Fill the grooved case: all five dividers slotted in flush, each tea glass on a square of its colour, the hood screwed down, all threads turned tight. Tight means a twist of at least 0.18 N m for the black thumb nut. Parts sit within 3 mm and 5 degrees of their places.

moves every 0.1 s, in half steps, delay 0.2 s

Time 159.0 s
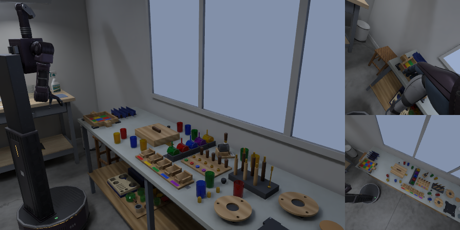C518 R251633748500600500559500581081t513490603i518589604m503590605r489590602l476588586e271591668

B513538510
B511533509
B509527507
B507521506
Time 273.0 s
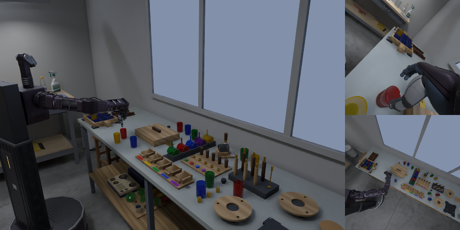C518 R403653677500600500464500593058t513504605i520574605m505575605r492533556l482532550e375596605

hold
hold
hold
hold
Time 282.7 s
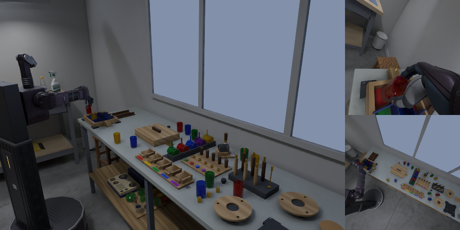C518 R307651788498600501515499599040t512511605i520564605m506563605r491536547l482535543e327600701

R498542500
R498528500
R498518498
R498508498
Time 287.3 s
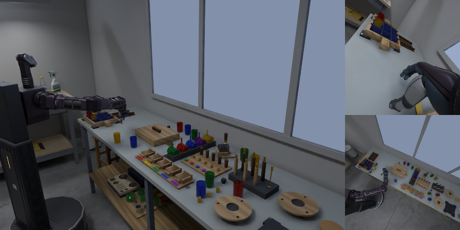C518 R404651693499600500493500600059t513504605i520575606m506575605r492533555l482533550e377596612

R577498424498494498500
R566498435498496498500
R548498453
R525498473500498500500
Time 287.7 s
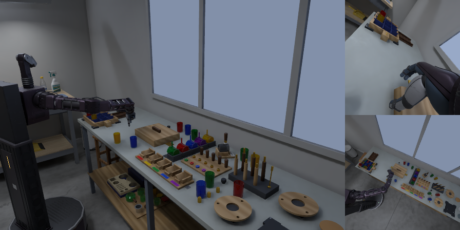C518 R418651679500600500490500599059t513504605i520575606m506575605r492533555l482533550e376597610

R509498489
hold
hold
hold
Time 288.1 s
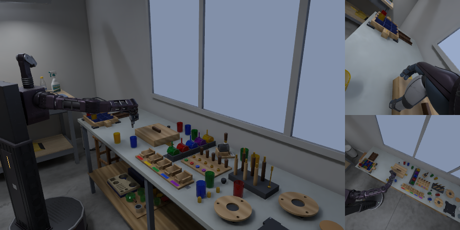C518 R423650674500600501489499599059t513504605i520575606m506575605r492533555l482533550e377597611

hold
R498500502
hold
hold
R496498502
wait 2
B499499500
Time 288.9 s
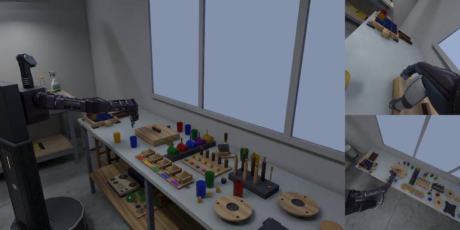C518 R423651674500600500489500599059t513504605i520575606m506575605r492533555l482533550e377597611

B493494500
B482486500
B470476500
B462469500
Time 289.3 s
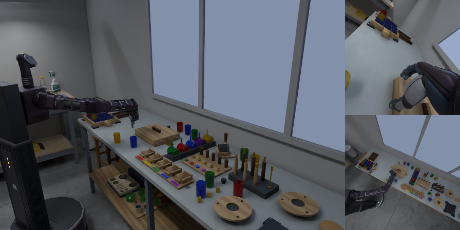C518 R423651673500600500489500599059t513504605i520575606m506575605r492533555l482533550e377597610

B459466501
B460467501
B467472500
B476480500
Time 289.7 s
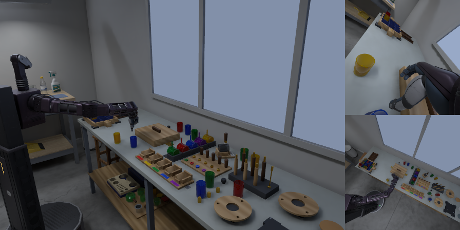C518 R426651650500600501489499599059t513504605i520575606m506575605r492533555l482533550e379597585

B488490500
hold
hold
hold
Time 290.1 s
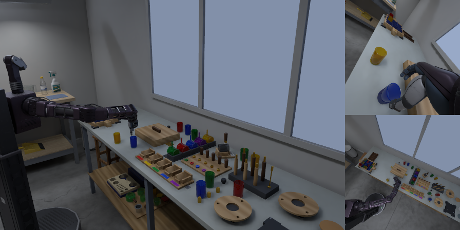C518 R427650638500600501489499599059t513504605i520575606m506575605r492533555l482533550e380597576

hold
hold
hold
hold
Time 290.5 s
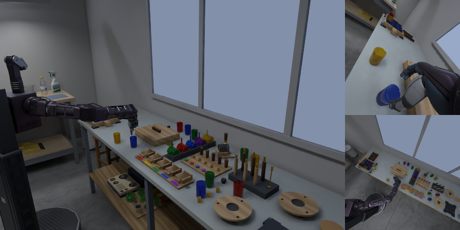C518 R427651639500600500489500599059t513504605i520575606m506575605r492533555l482533550e380597577

hold
hold
hold
R502514500t500498500i500502500m500502500
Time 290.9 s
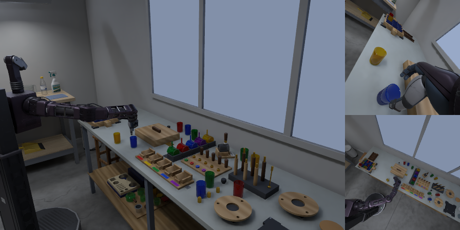C518 R427651639500600500489500599059t513504605i520575606m506575605r492533555l482533550e380597576

R506528501
R506540501
R506544499
R502542500
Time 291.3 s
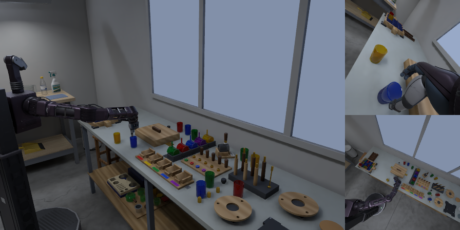C518 R428656639500600500488500599062t513502605i520576606m506577605r492533555l482533550e381600579

R500532500
R498518500
hold
hold
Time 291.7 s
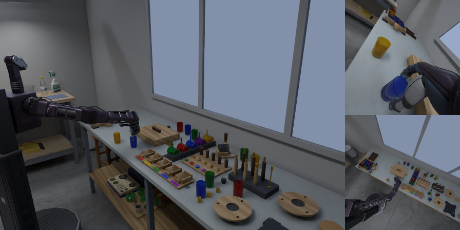C518 R429663639499600500489500599062t513502605i520577606m506577605r492533555l482533550e381603581

hold
Rt500504500i500496500m500495500
R498500502
Rt500504500m500495500
Rt500504500i500496500m500495500
Rt500504500i500496500m500495500
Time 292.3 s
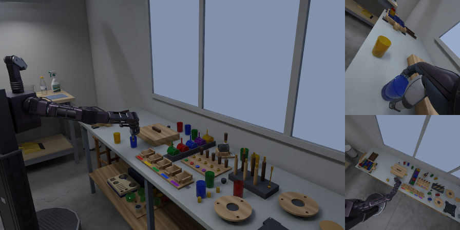C518 R429663639500600500489500599055t513505605i520573606m506573605r492533555l482533550e381603581

Rt500504500i500496500m500495500
Rt500504500i500496500m500495500
Rt500504500i500496500m500495500
Rt500504500i500495500m500495500
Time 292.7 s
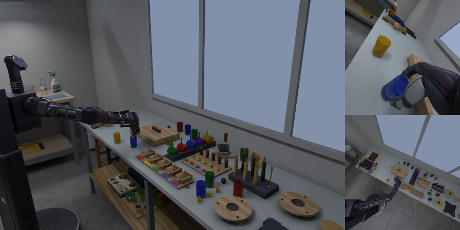C518 R429663639500600500489500599047t513509605i520569606m506568605r492533555l482533550e381603581

Rt500499500i500495500m500501500
Rt500501500i500499500m500499500
Rt500507499i500498499m500497499r500500499
Rt501514498i499495499m499493498r500500498l501501498
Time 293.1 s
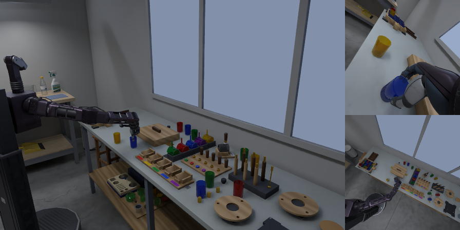C518 R429663639500600500489500599043t513509605i520565606m506565605r492533555l482533550e381603581

Rt501517498i499493499m499492498r500500497
R496498500i499492499
Rt501516498i499491499m500492498r500500498l500500498
Rr500500498
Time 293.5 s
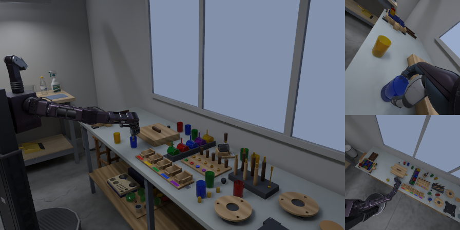C518 R429663639500600500489500599040t513512605i520565605m505564605r492533553l482533548e381603581

R498490500r500500498l500500498
R498472500
R494446503r500500498l500501498
R489422511
R477412522500502500500
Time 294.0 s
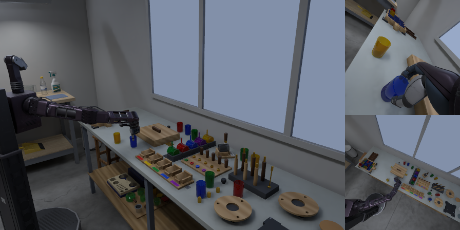C518 R429660639500600500489500599040t513512605i520565605m505564605r492533551l482533545e381601579

R463414538500504500500r500501498l500501498
R449430557500504500500
R437452573500504500500e503478506
R428474582500506500500
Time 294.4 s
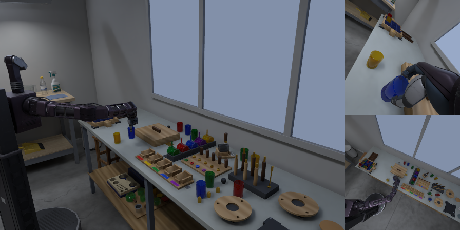C518 R424643645500600500490500600040t513512605i520565605m505564605r492534548l482535543e381595577

R424488586500506500500t500516497r500501499
R422496586500506500500
R419500589500506500500
R422500588500506500500
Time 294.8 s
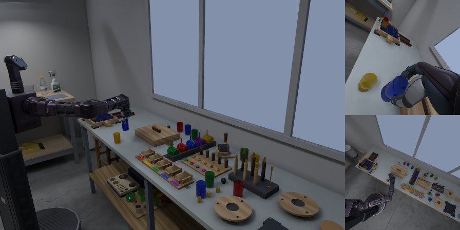C518 R412638659500600500494500600040t513512605i520565605m505564605r492534547l482535543e381593580

R420500587500506500500
R422498588502506500500e503492565
R422498588502506500500
R422498588500506500500
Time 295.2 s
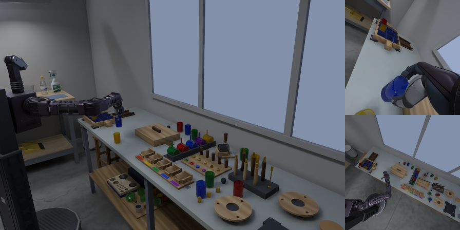C518 R394639680500600499498501600040t512512604i520565605m505564605r492535547l482535543e382593594

R422500588500506500500
R422500588500506500500
R422500586500506500500
R420500587502506500500e474494590
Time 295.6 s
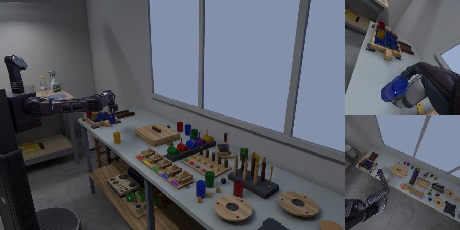C518 R378639698500600499502501600040t512512604i520565605m505564605r492535547l482535543e380592611

R422498586502508500500e466494591
R422498586e458496588
R420498587500506500500e449500593
R422498588500506498500e439500592
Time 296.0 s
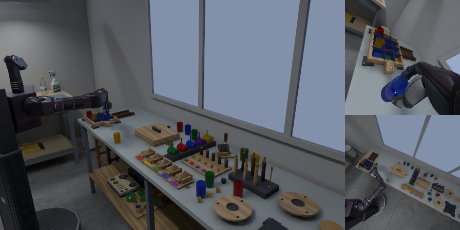C518 R363639716500600499507501600040t512512604i520565605m505564605r492535547l482535543e373591630

R422500586500506498500t502516498r499501500e432500587
R422500586502506498500e424500582
R424498584502506500500
R434498571502506500500
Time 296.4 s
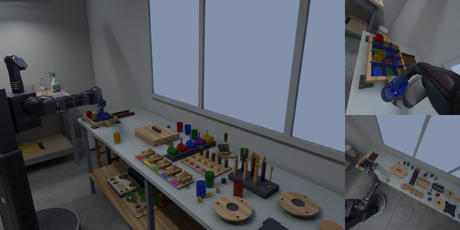C518 R347639734500600499511501599040t512512604i520565605m505564605r491535547l482535543e359591648

R450500551
R473498529500502498500
hold
R498498502
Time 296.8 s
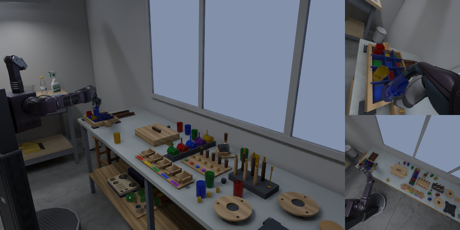C518 R335639748500600499514501599040t512512604i520565605m505564605r491536547l482535543e345592659

hold
hold
hold
hold
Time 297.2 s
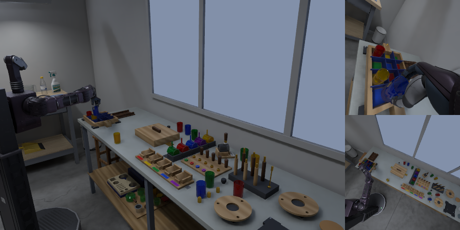C518 R335639748501600499515501599040t512512604i520565605m505564605r491536547l482535543e345592659

hold
hold
hold
R498498498
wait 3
R500508502502500504500
R504522504501500506500
R504542504
R500556502
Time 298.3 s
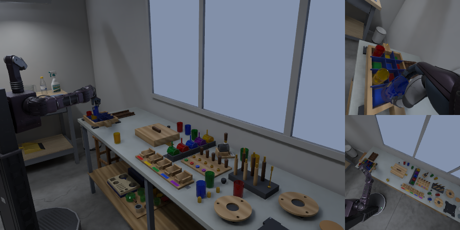C518 R335640749499600500515500599040t512512604i520565605m505564605r491536547l482535543e345594659

R498564500
R496564500
R498556500502500500500
R498544498
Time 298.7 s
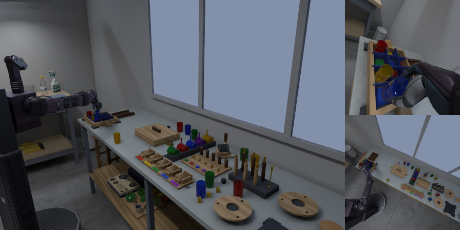C518 R336652749498600500515501599040t512512604i520565605m505564605r491536547l482535543e343601660

R498530498
R498520498
R498508500
hold
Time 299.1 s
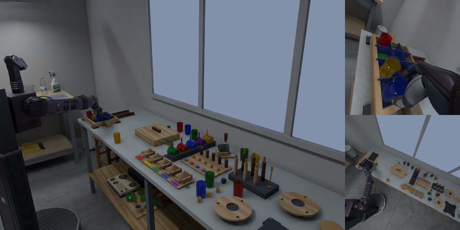C518 R335661749497600500515500599040t512512604i520565605m505564605r491536547l482535543e341606660

hold
R498502500t501512498i499493499m500495499
Rt500504500i500498500m500498500
Rt500499500i500501500m500501500
Rt500497500i500503500m500503500
R498502498t500495500i500505500m500505500
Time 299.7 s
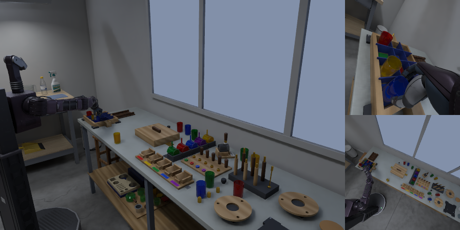C518 R336661749497600501515500599042t512510605i520565606m505564605r491536547l482535543e341606660

Rt500492500i500509500m500510500r500500503l500499503
Rt500495500r500499503
Rt500498500r500498506l501498505
Rr500499503l500500503
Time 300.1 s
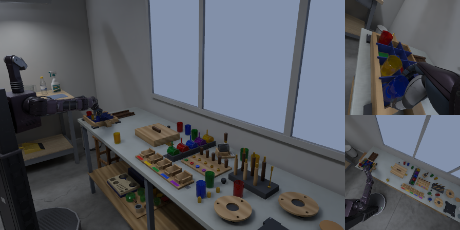C518 R336662749497600500515500599057t512503605i520573606m505573605r491535549l481534545e341606660

Rr500500503
Rr500500502l500500501
R498490500
R498476500r500500502l501500501e506480501
R501456494
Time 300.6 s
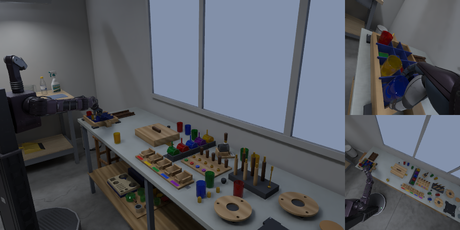C518 R336662749497600500515500599059t512504605i520575606m505575605r491534554l481534548e341606660

R508434483500498500500r500500501l500500501
R522436462500492500500
R539460436500484500500
R554484418498480500500
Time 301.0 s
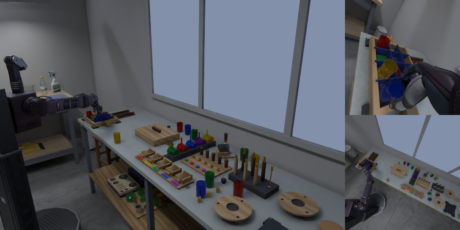C518 R337652747497600501514500599059t512504605i520575606m505575605r491534555l482534549e349599657

R559494408498478500500e586490419
R559498406500476500500
R557500408500476500500
R557500408498478500500
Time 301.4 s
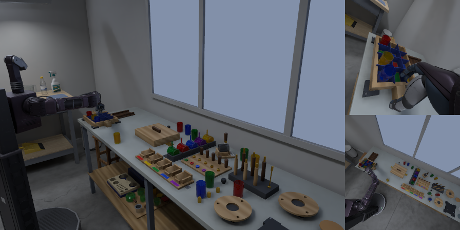C518 R346648733498600500502500600059t512504605i520575606m505575605r491534555l481533549e362597645

R557500408498478500500
R557500410500476500500
R557500410500476498500
R557500408498478498500e528496415
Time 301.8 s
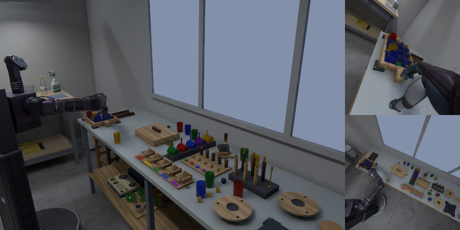C518 R360648712498600500484500599059t512504605i520575606m505575605r491534555l481533549e377598622

R557500408498478500500
R557498410500478500500
R559498410500478500500
R557500410498478500500
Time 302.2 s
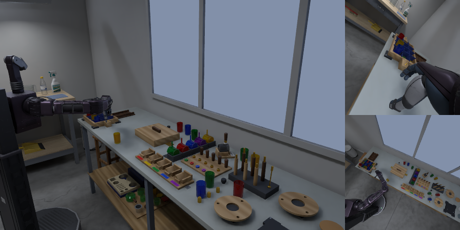C518 R372648693499600500468500595059t512504605i520575606m505575605r491534555l481533549e381598604

R557500410498476500500
R557498410500476498500
R557498410500478498500
R552506417500480498500
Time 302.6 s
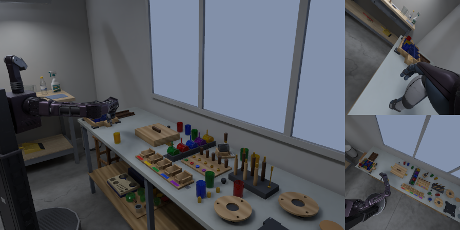C518 R384648675499600500453500588059t512504605i520575606m505575605r491534555l481533549e382599590

R544522431498482500500e496498467
R530534451498488500500
R515536476
R503528492
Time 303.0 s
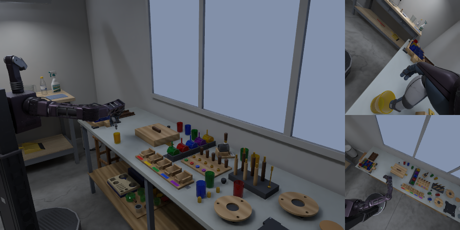C518 R394651659500600500442500581059t512504605i520575606m505575605r491534555l481533549e381599582

hold
hold
hold
hold
